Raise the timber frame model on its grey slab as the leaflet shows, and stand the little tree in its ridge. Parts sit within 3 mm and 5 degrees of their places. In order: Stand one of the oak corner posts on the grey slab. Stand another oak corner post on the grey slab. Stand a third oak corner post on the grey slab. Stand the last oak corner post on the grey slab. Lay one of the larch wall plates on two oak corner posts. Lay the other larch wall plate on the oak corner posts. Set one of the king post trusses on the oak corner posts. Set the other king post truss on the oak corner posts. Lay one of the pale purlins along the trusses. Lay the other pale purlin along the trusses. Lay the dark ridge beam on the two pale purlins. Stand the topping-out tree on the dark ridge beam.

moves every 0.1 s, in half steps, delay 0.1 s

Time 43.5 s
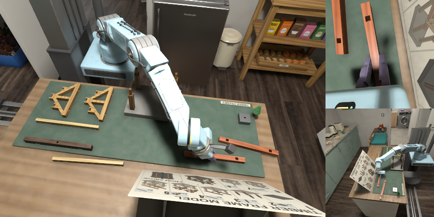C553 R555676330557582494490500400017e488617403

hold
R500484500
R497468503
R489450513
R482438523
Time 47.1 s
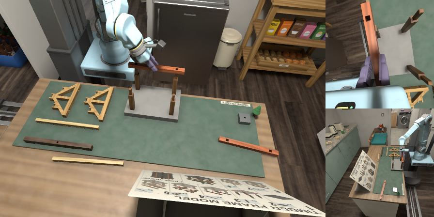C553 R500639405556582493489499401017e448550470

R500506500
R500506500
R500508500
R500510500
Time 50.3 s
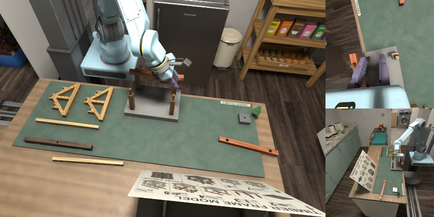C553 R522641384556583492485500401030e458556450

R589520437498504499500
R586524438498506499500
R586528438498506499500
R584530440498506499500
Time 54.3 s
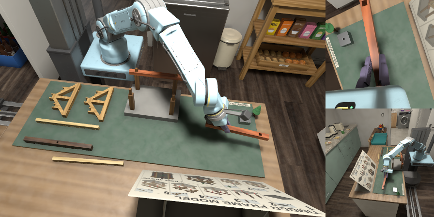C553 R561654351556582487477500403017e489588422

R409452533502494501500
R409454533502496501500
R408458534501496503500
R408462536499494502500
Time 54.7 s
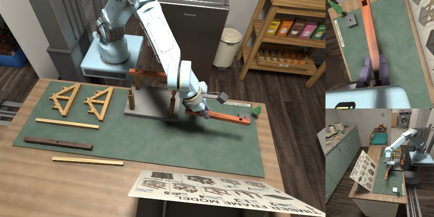C553 R541644358556582489481500402017e475573430

R404464535500494500500
R404470533502494501500
R404472533502496501500
R404476535500496500500
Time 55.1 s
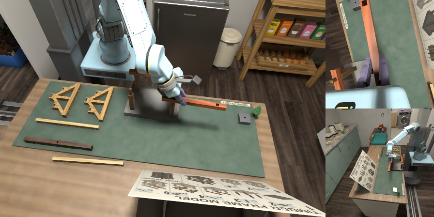C553 R520637366556582491485500401017e462562439

R403480537500496500500
R399488536502496501500
R404494535502496501500e452478536
R416502531
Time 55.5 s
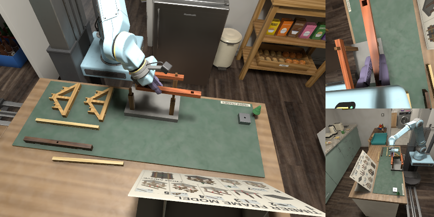C553 R501634373557582492487500401017e454557446

R430510525500498500500
R459520514
R484522505
R497516501
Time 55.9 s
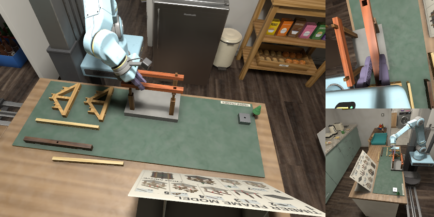C553 R489637378557582493489500401017e448555450

R498506499
hold
hold
R500500500
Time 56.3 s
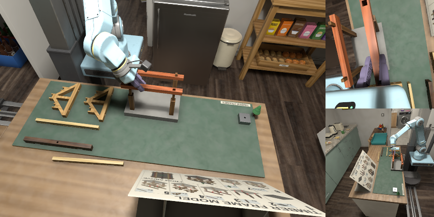C553 R489638378557582493488500401017e448555450

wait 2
R500502500
R503504499501500503500
R503506499
R502508501
R500508500
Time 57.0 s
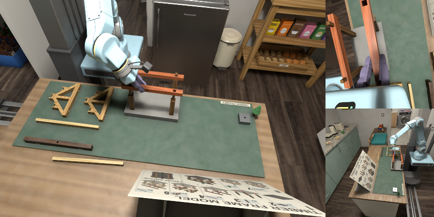C553 R489639378556583494488500401017e448555449

R500508500
R500508500
R500508500
R500510500
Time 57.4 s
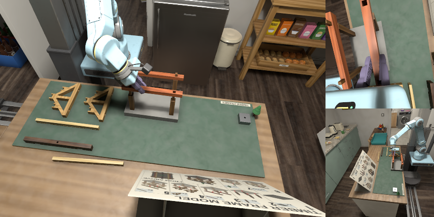C553 R489641378556583494488500401017e448556448

R498512499
R498512499
R500512500
R502510501
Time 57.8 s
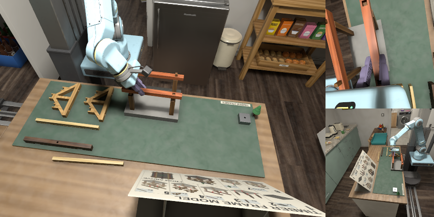C553 R489644378556583494488500401017e449556447

R500510500
R500510500
R500512500
R500512500
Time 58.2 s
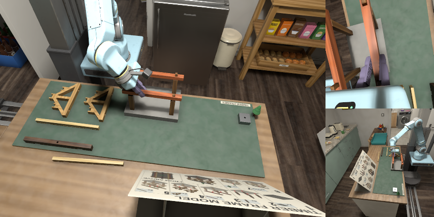C553 R489646378556583494488500401017e449557446

R500510500
R500508500
hold
hold
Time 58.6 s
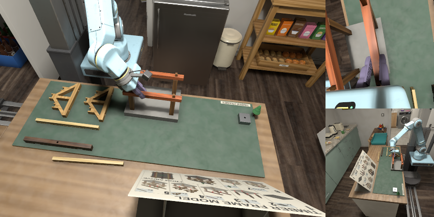C553 R489648378556582494488500401017e449557445

hold
R500502500499500502513
R499500497
hold
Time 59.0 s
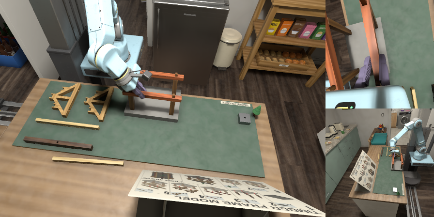C553 R489648378556583494488500401029e449557445

R497498497
R491486497
R477470501
R452456505501500498500
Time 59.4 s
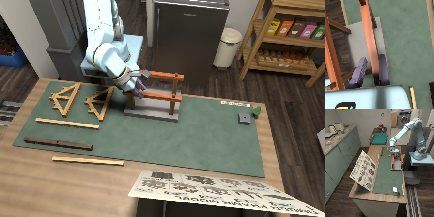C553 R487645377556583493488500401030e448556447

R428452507
R406464510501500498500
R398480514499500496509
R392494514499500496500
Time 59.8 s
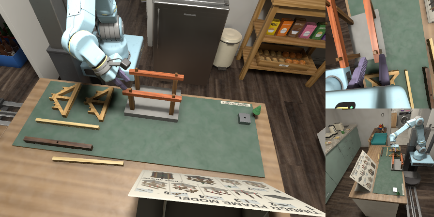C553 R468637379558581493488500401031e442554452

R391502516499498496500
R391512516500498494500e458504492
R393518517501500492500
R393524517500500494500
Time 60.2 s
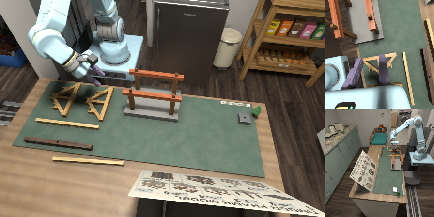C553 R447638382561579493489500401039e436554452

R397530516500498494500
R397536516500498494500
R400540515498500493500
R402546515498500493500
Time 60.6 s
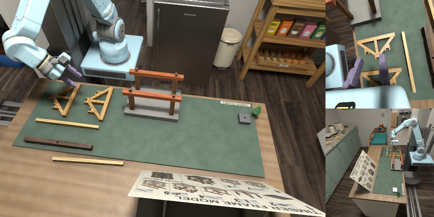C553 R422646386566575493490500401039e423559444

R404550516500500494500
R406554515499500496500e431538468
R411558514499500496500e427542471
R417562514
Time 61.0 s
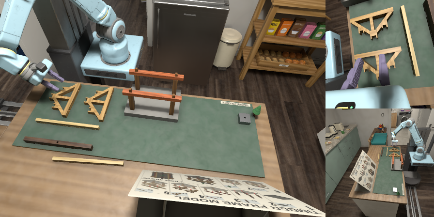C553 R402657389569572493490500401039e408567437

R430562512501500498500
R455550508
R480534504
R494518500500500500500
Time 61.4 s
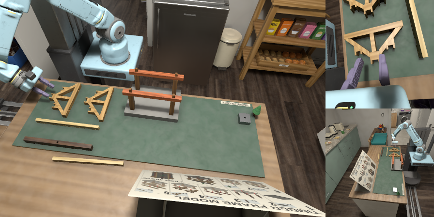C553 R391668391570571493490500400039e399575432

R498508499
hold
hold
hold
R500510500
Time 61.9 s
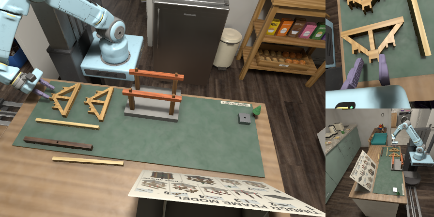C553 R391669391570571493490500400039e398576431

R501522503
R501528503
R501528504500500500461
R501518504
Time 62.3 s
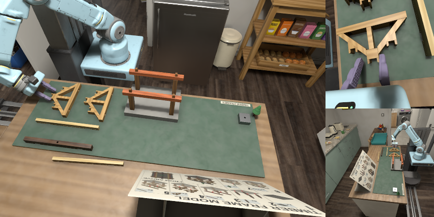C553 R391675391570571493490500400038e397578429

hold
hold
hold
hold
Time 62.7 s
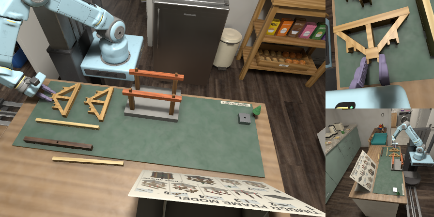C553 R391675392570571493490500400026e397578429

R500484500
R502466501497498501500
R513454506494494500500
R524452510489488501500
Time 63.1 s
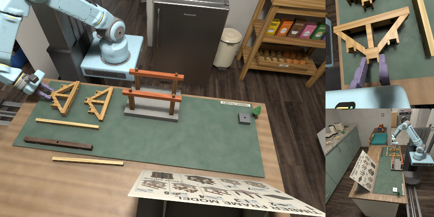C553 R392671392570571493491499400026e398576431

R531452515482482502500
R537454517476476502500
R537458515474474502500
R540458513474474502500
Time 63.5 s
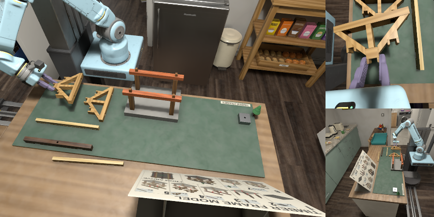C553 R400660395570571493509481402026e405567440

R544458515474474502500
R542460512474474502500
R545460511474472502500
R544460513474474502500
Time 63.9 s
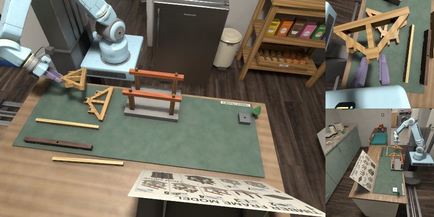C553 R409651398570571493529463412026e412560448

R546460513474474502500
R547462512474474502500
R547464510474474502500
R547464510474474502500
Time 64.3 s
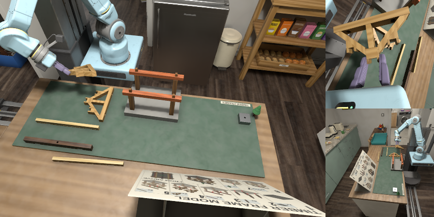C553 R418644401570571492543449426026e417556455

R547464510476474502500
R548464508476474502500
R551466507474474502500
R551468507474474502500
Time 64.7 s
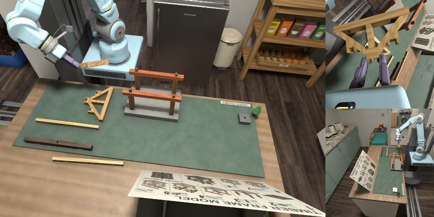C553 R430635403570571493559436450026e426552464

R549468506473472504500
R551468507473474504500
R551468505474474502500
R551468505474474502500
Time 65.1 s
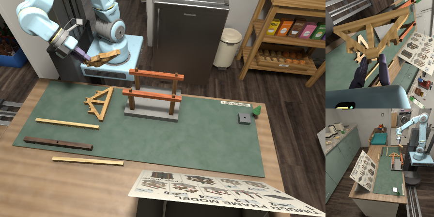C553 R441628405570571493568430477026e433549471

R552470503474474502500
R554472503474474502500
R554474501474474502500
R555472500474474502500
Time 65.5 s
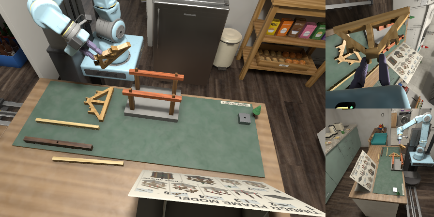C553 R453622405570571493571430505026e438548477

R555474500474474502500
R555476500473474504500
R555476500473476504500
R556476498476476502500
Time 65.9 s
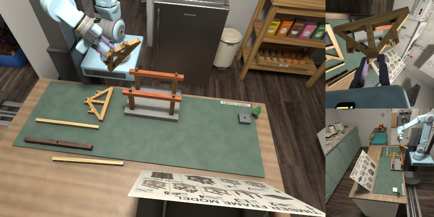C553 R465617405570571492569435533026e442548482

R556480496476474502500
R557480494474474502500
R557482494474474502500
R557484494474474502500
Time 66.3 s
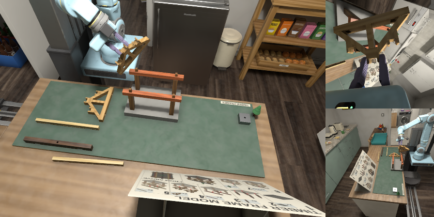C553 R477613404570571493561445557026e443548483

R558486492473474504500
R558486492473474504500
R560488491474474502500
R557490488474476502500
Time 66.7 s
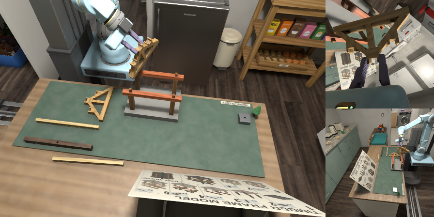C553 R490610402570571493548460578026e443548482

R559492488474476502500
R558496486474474502500
R556500485474474502500
R558502484473474504500
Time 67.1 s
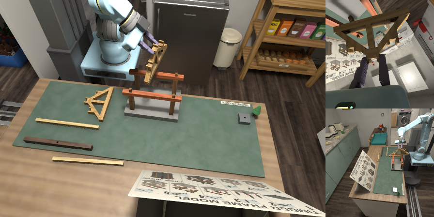C553 R503609399570571493531478592026e444548477

R558506484473476504500
R555512481476478502500e494506456
R551522479480480502500e492508449
R542528481485484501500
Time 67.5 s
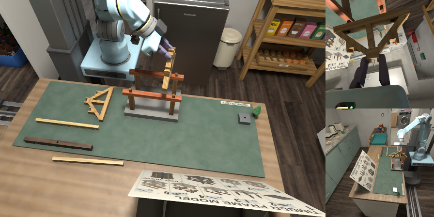C553 R515612395570571493515495599026e443550467

R529532489491492501500
R510528495496498499500
R501518498498500499500
R498508499
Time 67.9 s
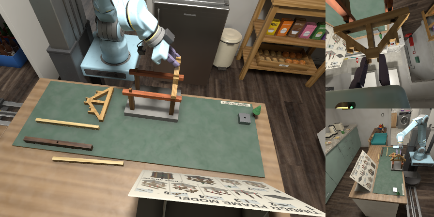C553 R519617394570571493511500599026e443551462

hold
R498502499
hold
R500500500
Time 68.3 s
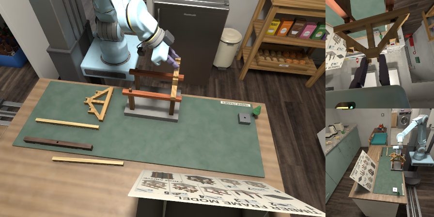C553 R518618394570571493511500599026e443551461

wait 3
R501500498
R503502499
R503504499
R502506501
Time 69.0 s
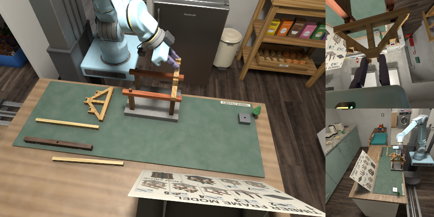C553 R519618393570571492511500599026e443551461

R500506500
R500506500
R500506500
R500508500
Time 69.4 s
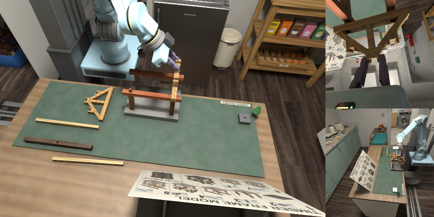C553 R519620393570571493511500599026e443551460

R500510500
R500510500
R499510502499500502500
R499510502
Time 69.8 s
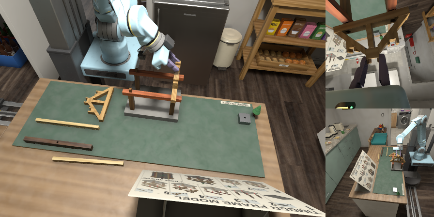C553 R519622394570571492511500599026e443552459

R500506500
hold
hold
R500500500500500500512
hold
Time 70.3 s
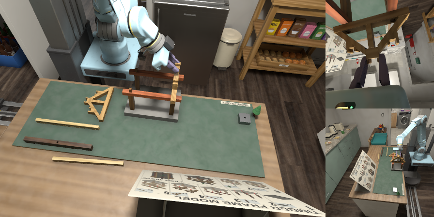C553 R519623394570571492511500599026e443552459

R501500503
R498498506
R489488507
R477478505
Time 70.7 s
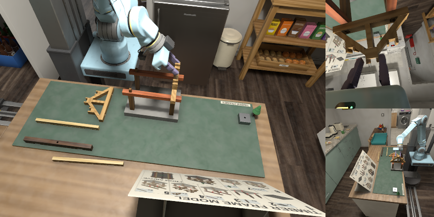C553 R519622394570571492511500599038e443551461

R461480504
R446494503
R429514504499500502500
R412530504501500504500
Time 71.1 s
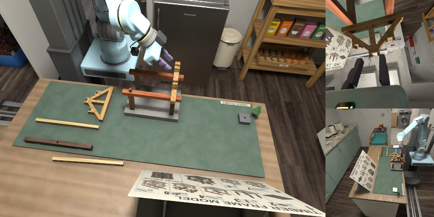C553 R509620395569572492511500599038e442550467

R404540503
R403548501501500504500
R403550501502498507500
R404552502501498509500
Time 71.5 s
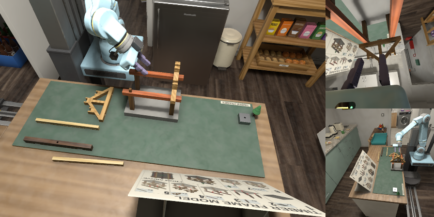C553 R488629396567574492511500599038e439550467

R403554501502500507500
R403556501502500507500
R407556500501498509500e461510472
R407556500501498509500
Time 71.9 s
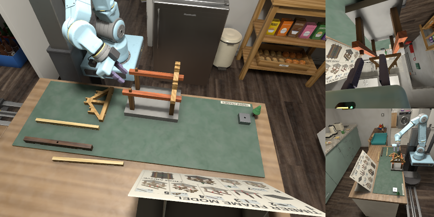C553 R467641396563577493510500599038e432551462

R407556500500500506500
R409560501500500506500
R409560501502500507500
R411560500
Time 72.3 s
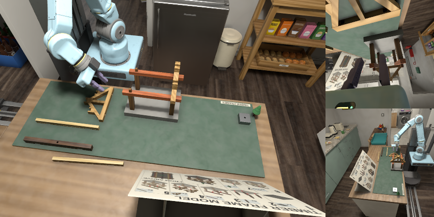C553 R449652396560580494510500600038e425554456

R420562500501500504500
R430560502501500504500
R453548501
R478532501
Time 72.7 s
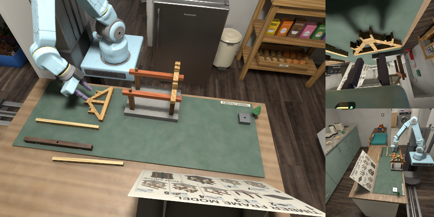C553 R431666396558581495510499600038e412561446

R492518499
hold
hold
hold
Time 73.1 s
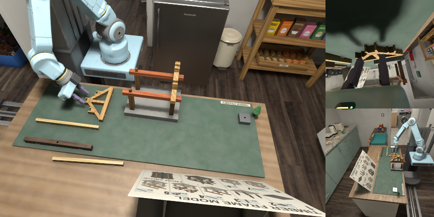C553 R429669396558582495510500600038e410562445

hold
R500512500499500502500
R500524500
R501528498
R499528496500500500462
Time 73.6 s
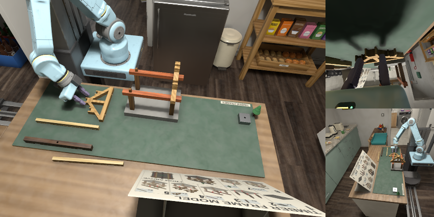C553 R429673396557582495510500600038e409563444

R499518496
hold
hold
hold
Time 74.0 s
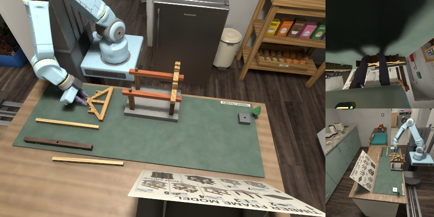C553 R429676395557582495510500600026e407565441

hold
R500484500
R501466498499500502500
R506450500501500509500
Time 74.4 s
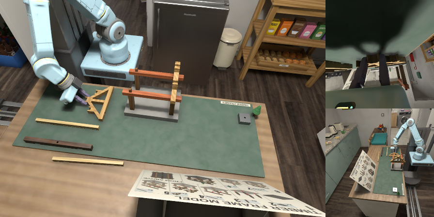C553 R429672395556583494510500600026e409563443

R515440501503500516500
R521438501504498527500
R523442501504500533500
R525442502505500535500
